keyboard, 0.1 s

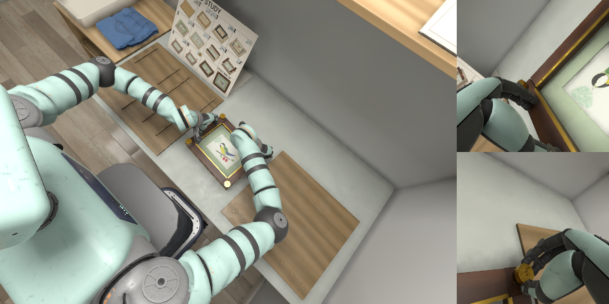R 203 817 298, 0 100 0, 100 0 -8, 12, tips 6 28 103, 21 53 105, 5 51 105. L -16 821 417, 1 100 1, -74 1 -68, 63, tips 12 -1 104, 20 -76 105, 5 -77 106. Base. Camera 871, 8 93 35, 100 -8 0

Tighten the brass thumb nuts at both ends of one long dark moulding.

R> x11 thumb -3 -8 6 index 1 4 2 middle 0 3 1 L> z2
